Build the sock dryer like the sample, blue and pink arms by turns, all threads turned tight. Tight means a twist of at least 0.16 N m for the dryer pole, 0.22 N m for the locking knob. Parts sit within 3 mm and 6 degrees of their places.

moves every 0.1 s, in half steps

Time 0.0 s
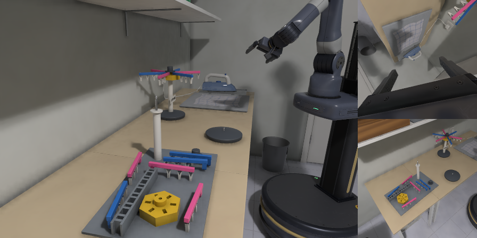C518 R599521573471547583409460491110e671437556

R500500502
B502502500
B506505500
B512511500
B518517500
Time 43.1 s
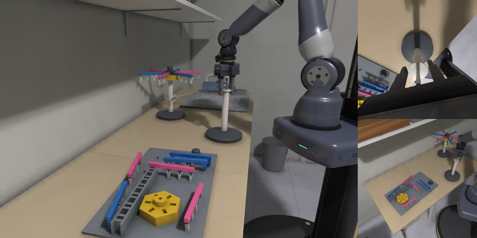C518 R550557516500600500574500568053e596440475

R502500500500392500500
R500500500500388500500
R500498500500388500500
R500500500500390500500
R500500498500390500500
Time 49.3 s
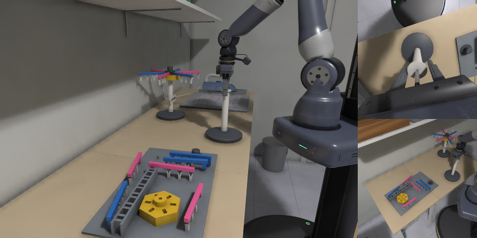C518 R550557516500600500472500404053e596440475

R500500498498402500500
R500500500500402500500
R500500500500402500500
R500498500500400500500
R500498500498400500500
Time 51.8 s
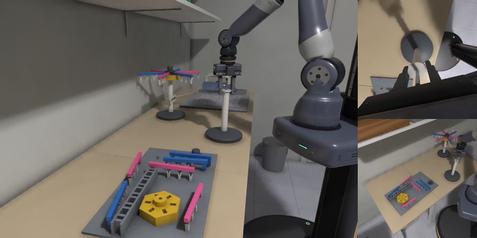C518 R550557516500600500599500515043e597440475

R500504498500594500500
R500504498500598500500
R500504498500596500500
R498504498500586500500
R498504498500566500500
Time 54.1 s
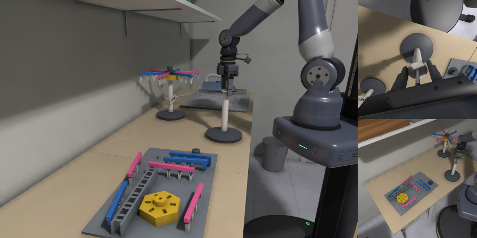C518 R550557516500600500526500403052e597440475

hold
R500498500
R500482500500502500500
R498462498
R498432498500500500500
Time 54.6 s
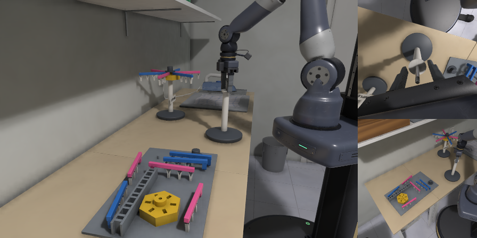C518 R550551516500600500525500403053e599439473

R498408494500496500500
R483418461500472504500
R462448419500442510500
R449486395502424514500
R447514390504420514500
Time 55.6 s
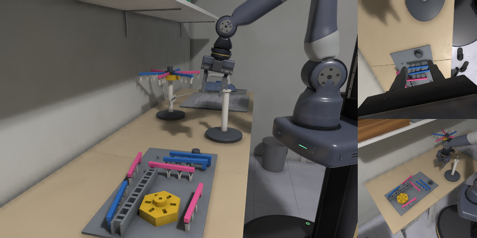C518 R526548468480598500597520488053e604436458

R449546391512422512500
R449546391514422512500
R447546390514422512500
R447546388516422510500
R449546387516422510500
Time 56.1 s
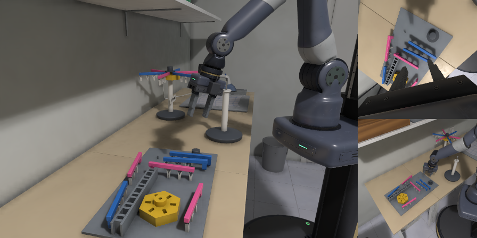C518 R512560438472596497577524559053e587441451

R449546387516422510500
R449546389516424508500
R449548389516422508500
R451546389516424508500
R451548387516424510500
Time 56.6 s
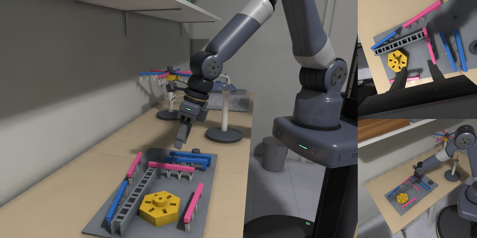C518 R497572407470595492517514598053e569452436

R451548389516422510500
R455548399514428510500
R459546409512438510500
R470542435508454508500
R483534462506472504500
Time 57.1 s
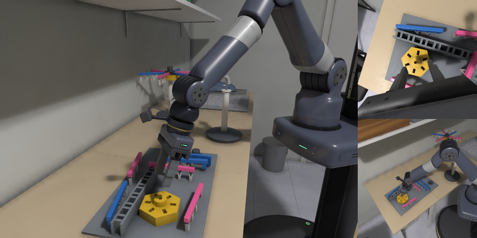C518 R487584384469594486462501593053e557467422

R492520484502486502500
R498506496
hold
hold
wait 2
R502498504
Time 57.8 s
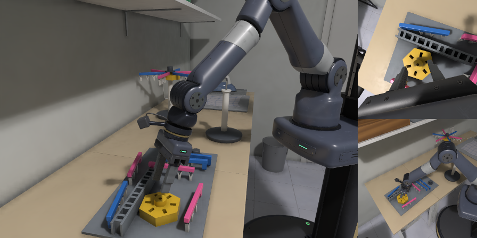C518 R486586383469594486459500591053e556470420

R504498504
hold
hold
hold
R504510502500498502491
R506522500
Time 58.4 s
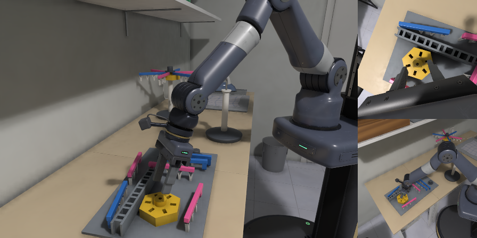C518 R487588383469594486458500591047e556470420

R502534498
R496540498
R494538498
R496528498
R498514500
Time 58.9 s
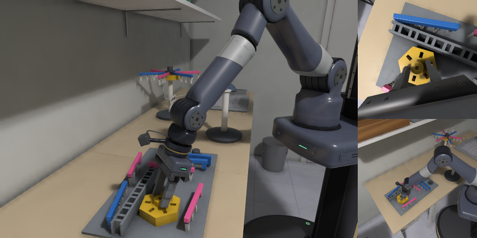C518 R486597382469594486458500591044e552477418

hold
hold
hold
R502498502500500500460
R502498502500500500460
R502498502500500500462
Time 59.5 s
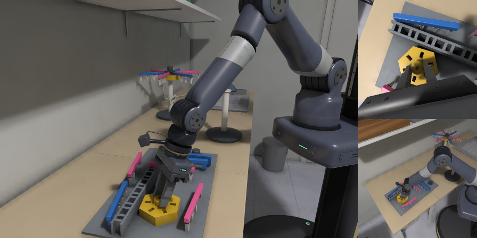C518 R486597382469594486458500591032e552477418

hold
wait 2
R502486502
R502466502
R502440502
R504416508
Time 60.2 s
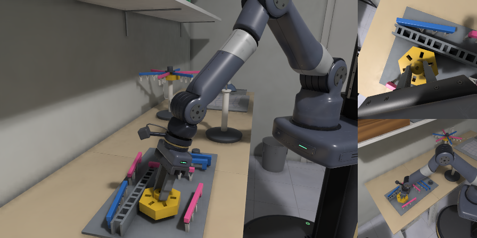C518 R486591382469594486458500591031e554473419

R511402524500504500500
R521398545500512498500
R530402565498516496500
R536414579498518496500
R541424589500520496500
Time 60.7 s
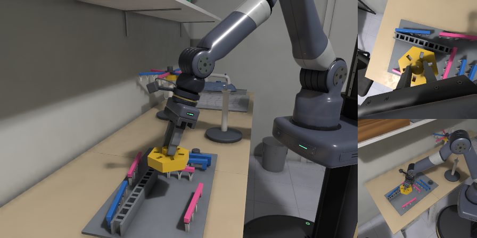C518 R492565395469594488468502595031e568454431

R545430595500522496500
R547434599500522496500
R547440601500522498500
R549444603498524498500
R549450603500524496500
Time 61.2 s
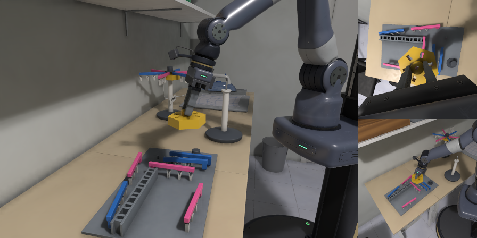C518 R505548421470595493488504599031e587441446

R549452605500524496500
R549456605500526498500
R549458607502526498500
R549460611502526498500
R551466611502526498500
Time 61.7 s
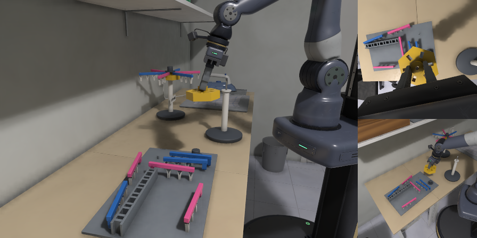C518 R517537447471596499509504600031e608436454

R551470611502526498500
R551474613504526500500
R551478615504526500500
R551480613504528500500
R551484615504528500500
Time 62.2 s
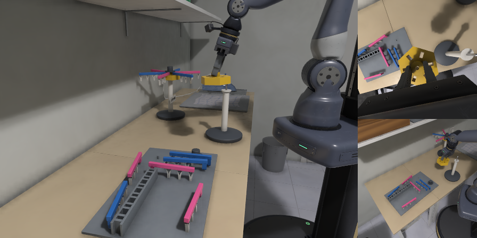C518 R533529480472596508535503594031e622435454

R551488615506528502500
R549490613506528502500
R547492609504526502500
R543494601504524502500
R534500579504518502500
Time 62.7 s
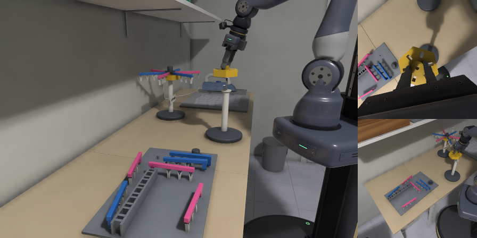C518 R546526508473595518557501582031e624435451

R524508555504512502500
R511508532502508500500
R504504512
hold
hold
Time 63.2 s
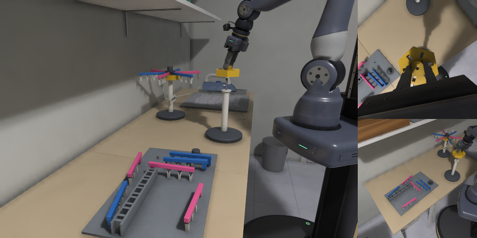C518 R550528516474594521562500579031e622435453

hold
hold
hold
R498500500
R498500498
R498500498
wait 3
R500504502
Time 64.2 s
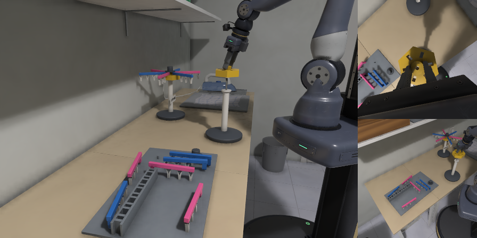C518 R550528516474594521562500579031e621435453

R500510502
R500512500
R500510500
R500510500
R500512500
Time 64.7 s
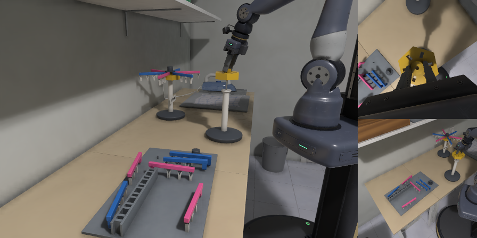C518 R550531516474594521562500579031e620435454

R500510500
R502510500
R502510500
R500512500
R498512500
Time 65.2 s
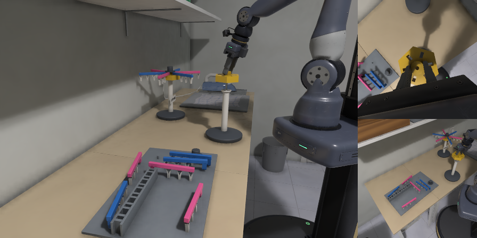C518 R550534516473594521562500579031e619435455

R500500500
R500500500500500500500
hold
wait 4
R500500498
R502500498
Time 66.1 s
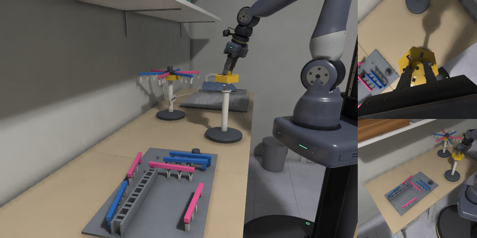C518 R550534516473594521562500578031e619435455

R500500502
hold
R498498502
R496498498
R500500496
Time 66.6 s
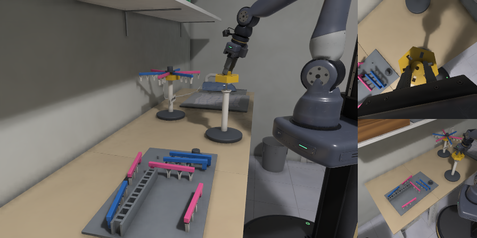C518 R549534516473594521562500578031e619435455

R504500498
hold
R500500500
R498506500
R498510500
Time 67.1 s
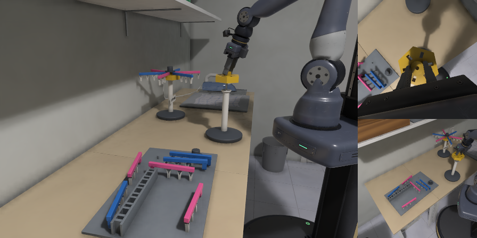C518 R550534516473594521562500578031e619435455

R500510500
R500510500
R500510500
R500510500
R500508500
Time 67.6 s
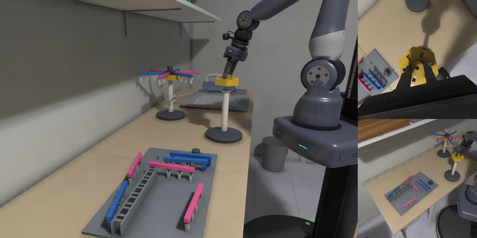C518 R550537516473594521562500579031e618435456

R500510500
R500510500
R500510500
R500510500
R500510500
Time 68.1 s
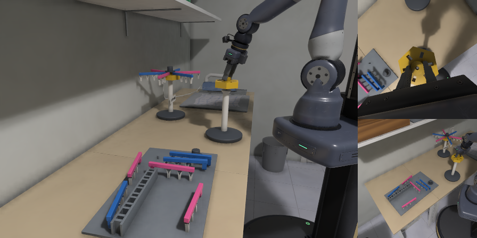C518 R550540516473594521562500579031e616435458

R500510500
R500510500
R500510500
R500510500
R500510500
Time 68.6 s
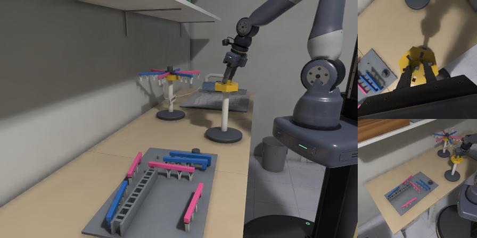C518 R550543516473594521562500578031e614435459

R500510500
hold
R500500500
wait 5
R500500500500500500510
hold
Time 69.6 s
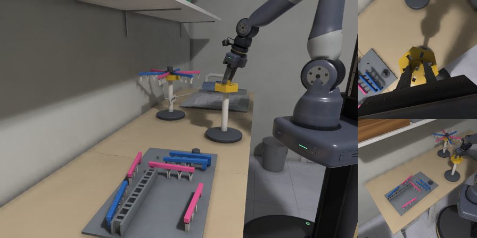C518 R550544516473594521562500578031e614435459

hold
hold
hold
R500486500
R500466500500498500500
R489458482504482496500
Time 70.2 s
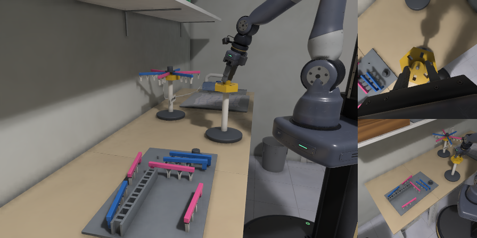C518 R550540516473594521561500579041e616435458

R473462459510456492500
R458478437514434488500
R450494427516422486500
R446508422516416486500
R446514420516414486500
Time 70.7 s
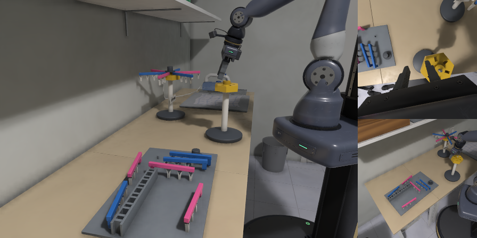C518 R538536499473595517504484599041e618435456

R446518422516414488500
R446522422516414490500
R446526422518414491500
R446530422518414491500
R446536420518414491500
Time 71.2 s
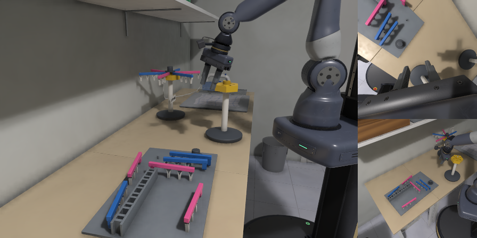C518 R523542477472596510430473566041e606436458

R446540422520416493500
R446546422520414495500
R446548424520416495500
R446554424522416495500
R446558422522416495500
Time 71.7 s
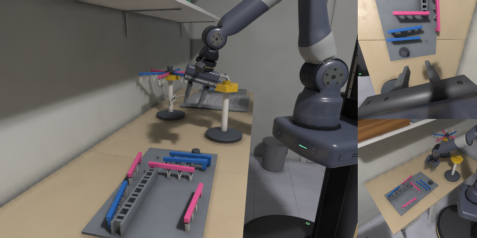C518 R508555456472596507404472490041e587441454

R446562422524414495500
R446566424524414495500
R448568426524416497500
R446570424524416497500
R450568427524422497500
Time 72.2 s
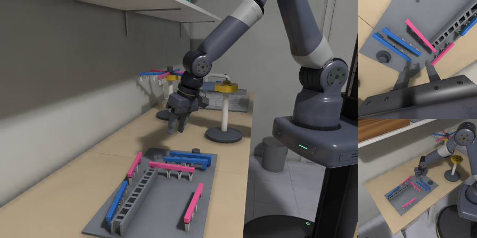C518 R495571437471595507436486425041e565453443

R456566435520430497500
R467554453514446498500
R479540473508468500500
R492524488504484500500
hold
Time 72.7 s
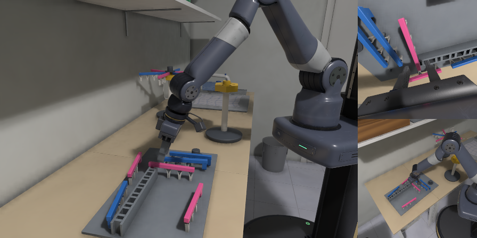C518 R485587423470595506481500402041e554465436

hold
hold
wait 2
R504498502
hold
R502496502
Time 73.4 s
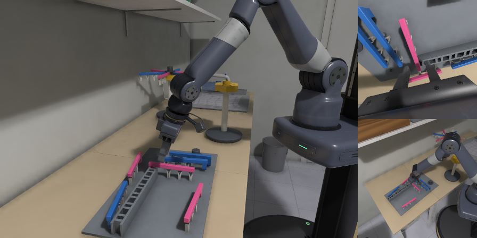C518 R485587423470595506481500402041e554465436

hold
hold
R506512502500502502479
R512528502500504502500
R510538502
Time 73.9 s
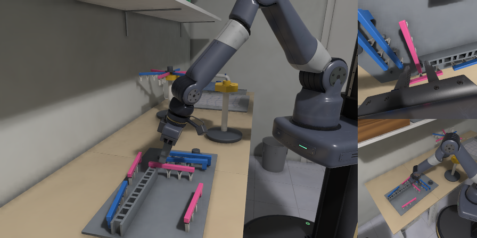C518 R486590424469595507480500402032e553466435

R504538502
R502534502
R502528500
R502514500
hold
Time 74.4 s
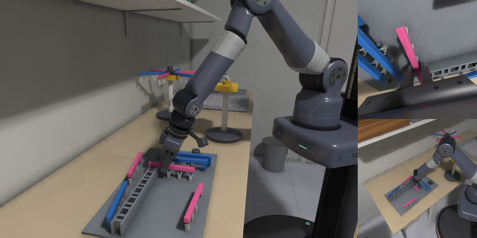C518 R487598423470595507479500402020e549471434

R500498502
hold
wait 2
R502498500500500500480
hold
hold
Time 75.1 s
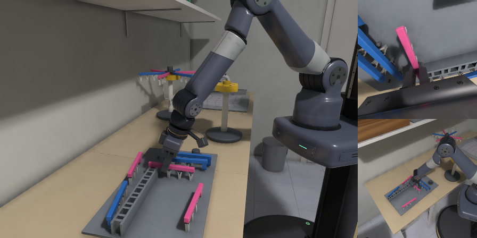C518 R487598423470595507479500402011e549471434

hold
R500486502
R500464502
R504438504
R508412508500502500500
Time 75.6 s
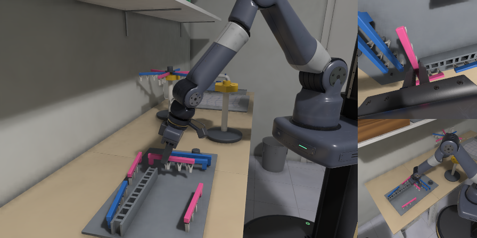C518 R487588424469595507479500402011e553467435

R521396519498508500500
R537394539496516500500
R554406558494522500500
R566420572492528500500
R574434582492532498500
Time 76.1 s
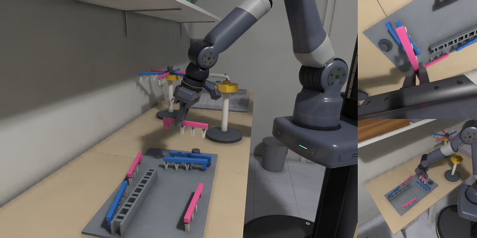C518 R500563438470595507461495408011e573448445

R581444588494534498500
R583452588494534498500
R583452588496534498500
R583452590498536498500
R583452592500538496500
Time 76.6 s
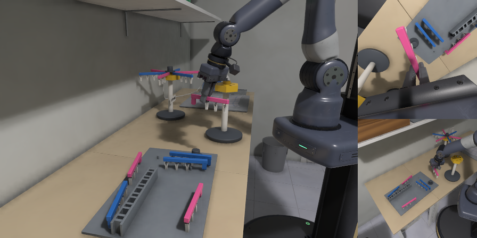C518 R522549461474596512434491426011e598437455

R583452592502538496500
R583452590504536494500
R583454590506536494500
R583454592508538494500
R581460590510536496500
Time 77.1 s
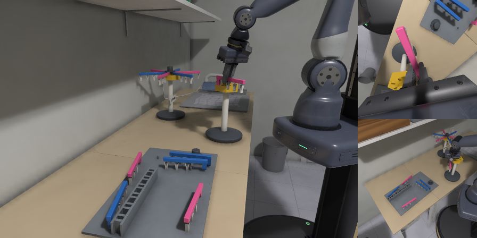C518 R545537485484596522412496453011e622435454

R577472584510534496500
R558490566508528496500
R533512541506516498500
R515518522504508498500
R504510508
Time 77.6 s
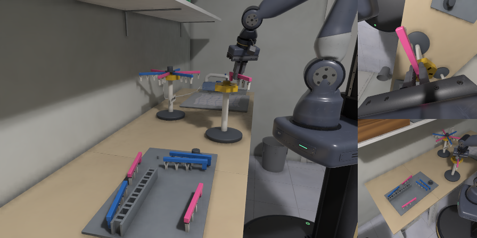C518 R556537497490595529405500468011e628436451

hold
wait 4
R498502500
hold
hold
hold
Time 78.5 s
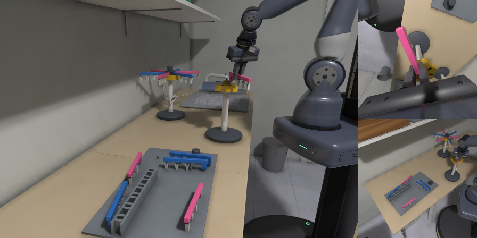C518 R556537497490595530405500468011e627436451

R498502498
R498506496
R500510496
R500510498
R498510498
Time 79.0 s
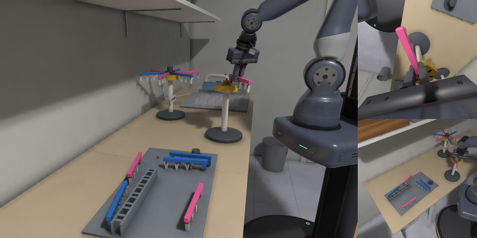C518 R556539497490595530405500468011e626435452

R500512498
R500512500
R500510500
R500510500
R500512500
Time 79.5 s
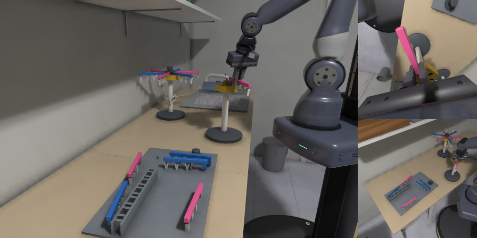C518 R556542496490595530405500468011e624435453

R500512500
R500512500
R500510500
R500510500
R500510500
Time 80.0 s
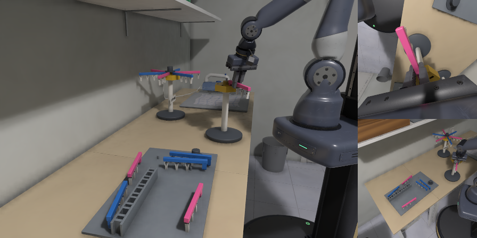C518 R556545497490595530405500468011e622435454

R500508498
hold
hold
R500500498500500500510
hold
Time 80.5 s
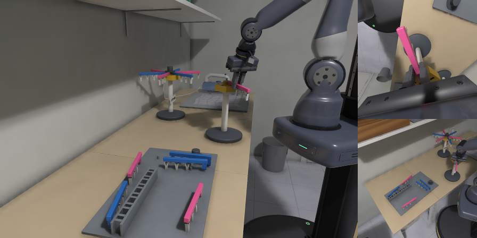C518 R556546496490595530405500469018e621435454

R500500500
hold
R500498500
R500482500
R498460498498502502500
